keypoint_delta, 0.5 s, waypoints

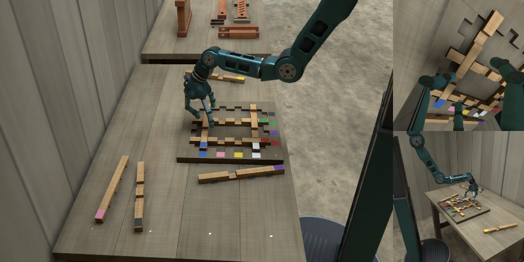R -10 823 1210, 12 99 -1, 99 -12 -8, 95, tips 0 -15 152, 66 38 153, -66 38 153. Base. Camera 890, -2 60 80, 100 4 0

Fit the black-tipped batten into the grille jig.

R499498500496501500505499499t500501500i501501501m500500500 B501500500
